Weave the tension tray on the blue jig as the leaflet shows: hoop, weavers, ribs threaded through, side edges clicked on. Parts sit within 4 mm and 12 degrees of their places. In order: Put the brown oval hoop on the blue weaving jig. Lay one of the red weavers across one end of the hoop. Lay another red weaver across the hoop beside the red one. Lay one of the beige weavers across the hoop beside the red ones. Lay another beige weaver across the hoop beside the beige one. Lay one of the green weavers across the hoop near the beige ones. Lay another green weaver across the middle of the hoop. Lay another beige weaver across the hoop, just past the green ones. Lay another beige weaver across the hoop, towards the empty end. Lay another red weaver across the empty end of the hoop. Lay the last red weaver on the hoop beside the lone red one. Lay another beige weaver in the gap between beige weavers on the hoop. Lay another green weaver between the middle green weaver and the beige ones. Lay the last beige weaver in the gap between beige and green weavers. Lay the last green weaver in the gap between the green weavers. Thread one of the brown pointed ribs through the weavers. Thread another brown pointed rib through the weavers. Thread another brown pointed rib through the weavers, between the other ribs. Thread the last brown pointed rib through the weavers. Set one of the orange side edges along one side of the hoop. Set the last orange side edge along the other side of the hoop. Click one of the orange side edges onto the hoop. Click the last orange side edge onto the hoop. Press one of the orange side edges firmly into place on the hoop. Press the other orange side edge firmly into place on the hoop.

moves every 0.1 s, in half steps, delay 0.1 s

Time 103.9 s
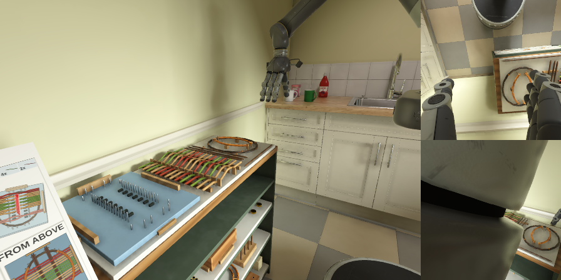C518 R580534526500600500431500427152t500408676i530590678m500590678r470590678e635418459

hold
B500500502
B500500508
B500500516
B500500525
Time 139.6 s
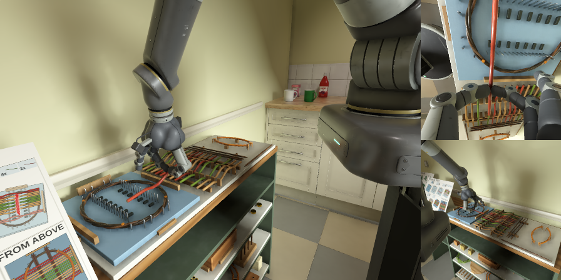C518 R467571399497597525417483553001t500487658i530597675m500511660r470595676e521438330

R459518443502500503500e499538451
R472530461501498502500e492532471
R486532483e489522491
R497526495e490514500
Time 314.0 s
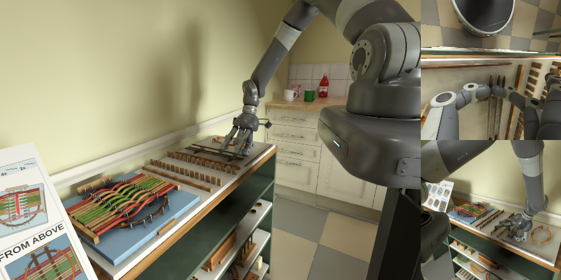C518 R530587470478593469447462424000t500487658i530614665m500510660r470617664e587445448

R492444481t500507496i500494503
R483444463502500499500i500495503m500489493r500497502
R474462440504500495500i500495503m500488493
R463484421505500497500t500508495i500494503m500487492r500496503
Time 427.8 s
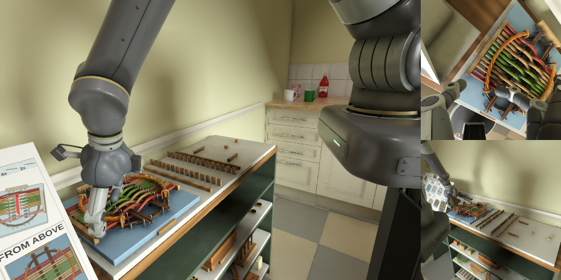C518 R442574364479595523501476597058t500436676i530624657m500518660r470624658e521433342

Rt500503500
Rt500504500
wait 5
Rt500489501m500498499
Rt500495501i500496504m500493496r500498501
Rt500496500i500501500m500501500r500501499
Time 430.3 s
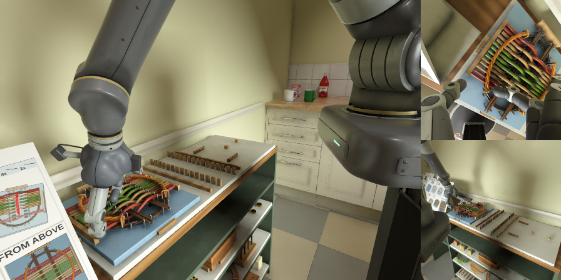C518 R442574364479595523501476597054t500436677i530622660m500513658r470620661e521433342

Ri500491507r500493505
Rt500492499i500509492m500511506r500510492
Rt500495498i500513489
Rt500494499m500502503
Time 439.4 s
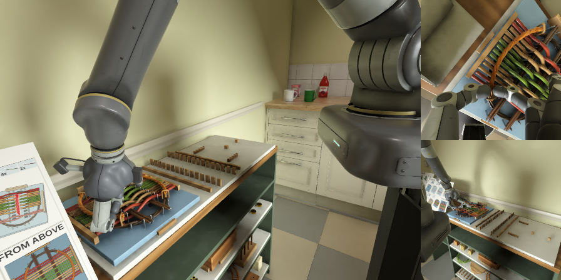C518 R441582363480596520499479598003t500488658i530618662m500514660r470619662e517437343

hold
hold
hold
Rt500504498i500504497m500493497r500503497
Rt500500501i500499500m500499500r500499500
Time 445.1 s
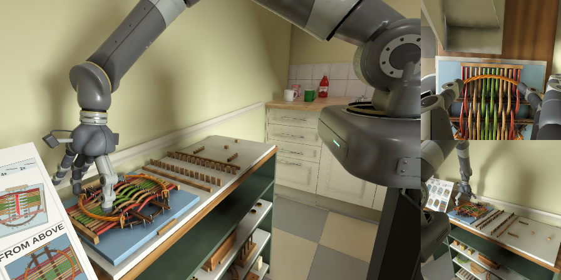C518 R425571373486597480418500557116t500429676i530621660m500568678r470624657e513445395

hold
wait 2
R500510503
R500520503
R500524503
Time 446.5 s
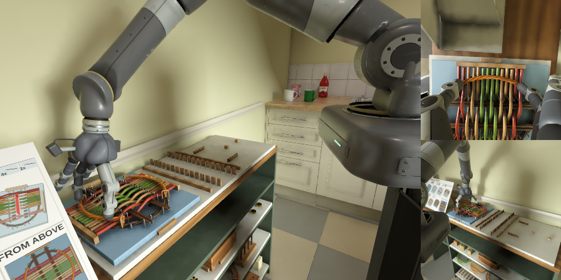C518 R425576374486597480418500557117t500428676i530621660m500569677r470624657e511448396

hold
hold
Rt500501500
R503516500
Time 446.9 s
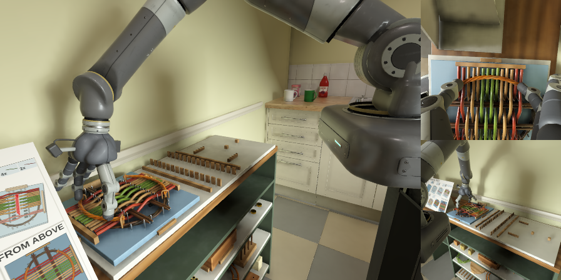C518 R425577374485597481418499557117t500428676i530621660m500569677r470624657e511448395

R503504500t500502500
R503492500m500501502
R503482500497498495500t500501500
R500480500
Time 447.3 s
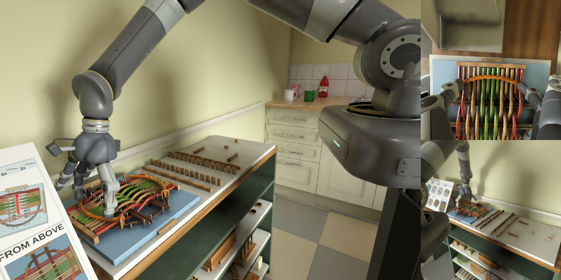C518 R425576374486597481418500557117t500429676i530621660m500569678r470624657e511447395

R500488500t500499500m500499499
hold
hold
hold
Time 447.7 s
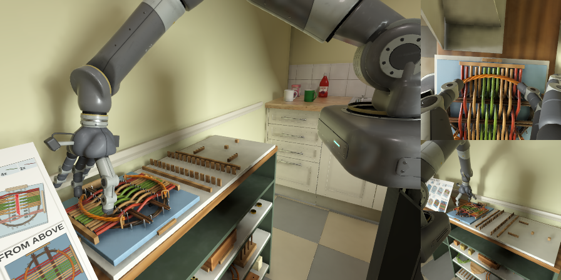C518 R425573374488597479418502557117t500429676i530621660m500569679r470624657e512446396

R503490505500506500500t500508500i500504496m500493500
R507482510502512499500t500512500m500488500
R512484516504520499500m500488500
R518494522504526499500t500507500i500504496m500488500
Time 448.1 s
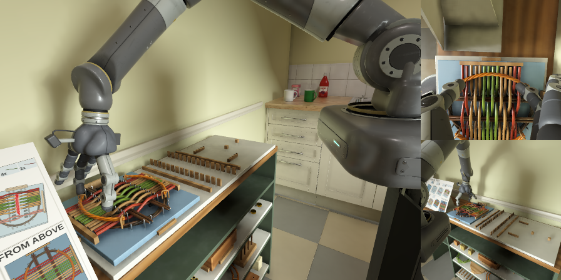C518 R426572375487597480419502559110t500432676i530621660m500565678r470624657e513444395

R519500526504530499500t500505500m500488500
R520500528506532498500t500505500m500488496
R520500528506534498500t500507500m500488490
R520500528505534497500t500509500m500487483
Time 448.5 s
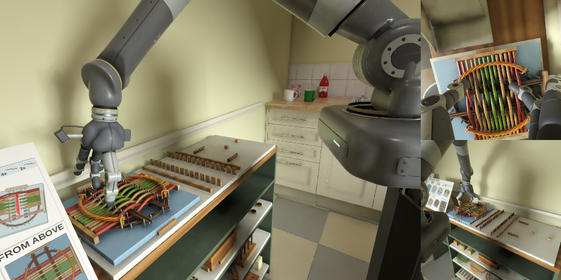C518 R430571381484598487436500577083t500442676i530620661m500548677r470624657e516439391

R520500528507532495500t500509498m500489486
R520500528507532495500t500511491m500490492
R520498525505532497500t500512487m500490498
R520500528505532497500t500512484m500487499
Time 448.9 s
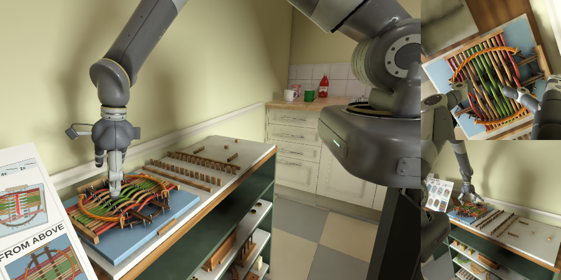C518 R434570387485599495458498591057t500452674i530620661m500532661r470624657e517435386

R519500530505534497500t500511489m500489500
R520500528504534495500t500508494m500495500e501494484
R520500528505532494500t500506498m500497500e500496486
R520500528505532494500t500505500
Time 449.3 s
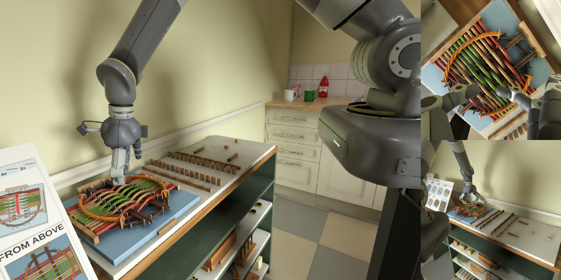C518 R438570393486599501479496598031t500466658i530620661m500520660r470624657e518433382

R520500528504532495500t500505501
R520500528504532495500t500507501
R518500529504532495500
R517500527503532493500t500505500
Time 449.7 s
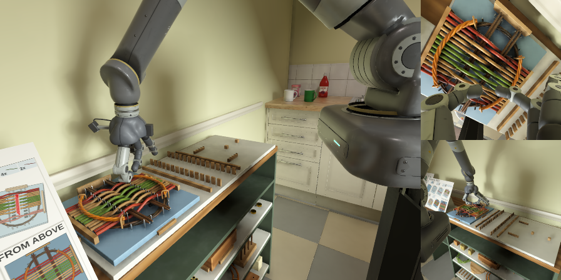C518 R443570400492599507507493600022t500473658i530620661m500518660r470624657e518433379

R518500529503532493500t500504500
R518500529501532494500t500502499i500504497m500495498r500498502
R520500528501532494500t500502500i500505496m500499500r500501500
R519502530503532493500t500503499i500503497m500495498r500498502
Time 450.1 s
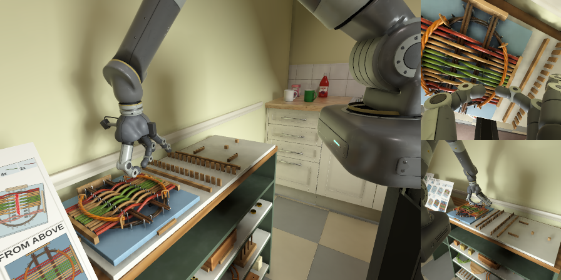C518 R447570406499600510532491594016t500478658i530620661m500518660r470624657e517434377

R517504527501532494500t500501500i500502498m500502501r500500499
R515510524499528496500i500503498
R512520516499518496500i500505496r500503497
R505526507i500502498r500503497
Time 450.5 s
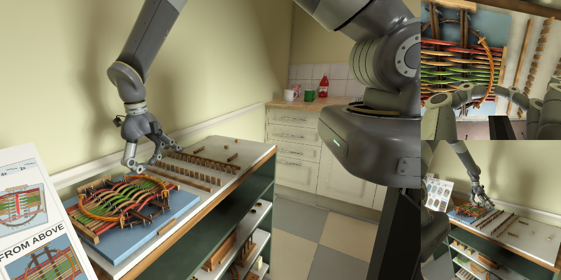C518 R451571411504599510551490585013t500480658i530621660m500516659r470621660e515436377

R501518502r500503497
Rr500503497
Rr500503497
Rr500503497
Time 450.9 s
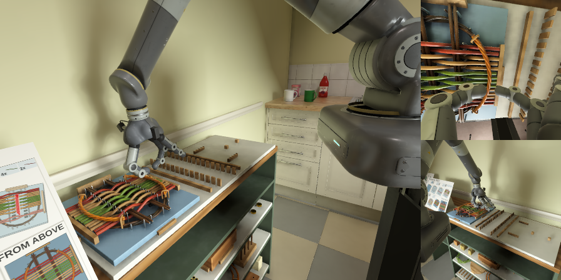C518 R452575413506599509555489583015t500480658i530625657m500518660r470619662e513438378

Rr500506495
R500508500r500507494
R500518500r500508493
R500526500r500503497
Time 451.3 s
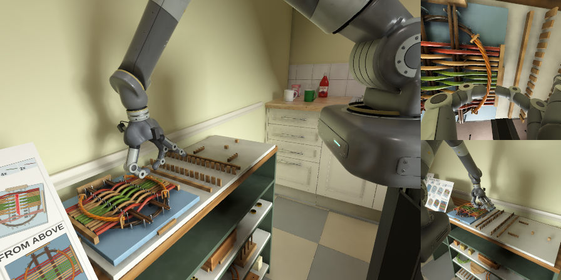C518 R452576413506599509555489583015t500480658i530625657m500518660r470623659e513439378

R500528500
R500524500
R500516500
R500508500
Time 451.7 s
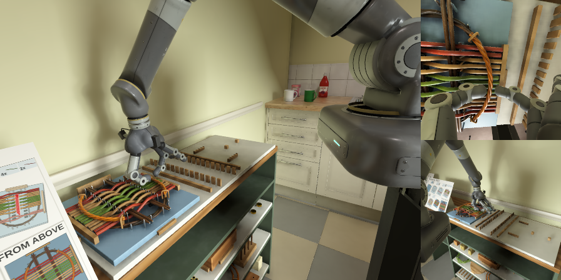C518 R452582413506599509555489583015t500480658i530625657m500518660r470624657e510442378

hold
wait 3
Rt500505500m500495500
hold
Rm500495500
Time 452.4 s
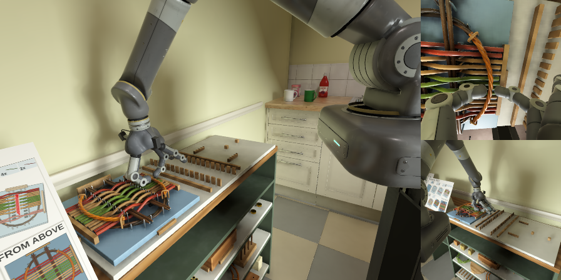C518 R452583413506599509555489583011t500481658i530625657m500516660r470625657e510443378

Rt500504500m500495500
Rt500503500m500495500
Rt500500501m500499500
Rt500501498i500498502m500495497r500498502
Rt500504497i500493506m500491494r500493506
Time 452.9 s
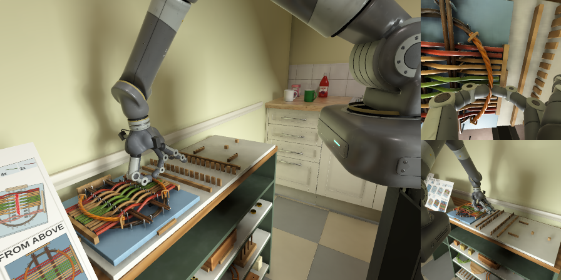C518 R452582413506599509555489583004t500485658i530625657m500512661r470625657e510442378

Rt500507495i500493506m500487492r500493506
Ri500492506r500492506
Rt500508495i500492506m500486492r500492506
Ri500492506r500492506
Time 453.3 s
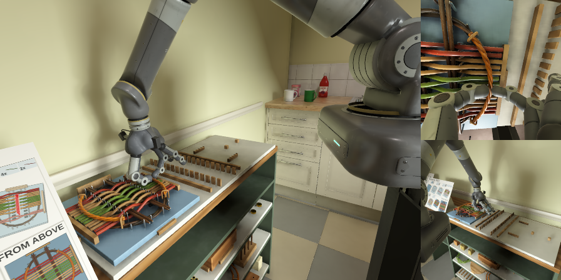C518 R452583413506599509555489583004t500484658i530617663m500511660r470617663e510442378

Ri500492505r500492505
R500496500i500492505r500492505
R500494500i500492505r500492505
R500492500i500492505r500492505
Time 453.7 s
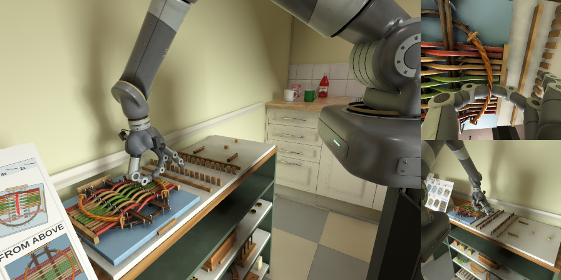C518 R452582413506599509555489583004t500484658i530607670m500511660r470607670e510442378

Rr500493504
hold
R500498500
hold
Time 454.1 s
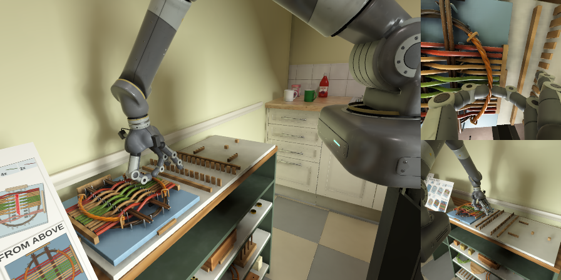C518 R452581413506599509555489583004t500484658i530600675m500511660r470599675e510442378

Rr500498501
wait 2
R502504499t500504498m500493496
R502510499t500500501m500499500r500501500
Rt500498500m500501500
R500500500t500497500m500503500
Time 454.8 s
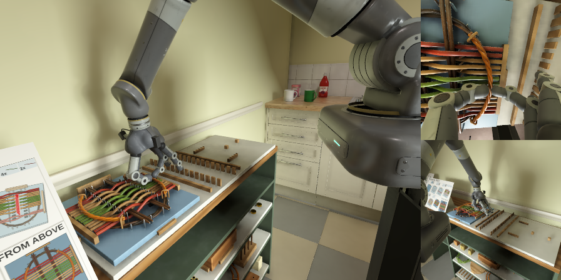C518 R452582413506599509555489583004t500484658i530599675m500511661r470598676e510442378

R500488500t500495500m500505500
R500476500i500508495m500506500r500508495
R499466496i500514491r500512492
R496460488503496500500i500519487r500514491
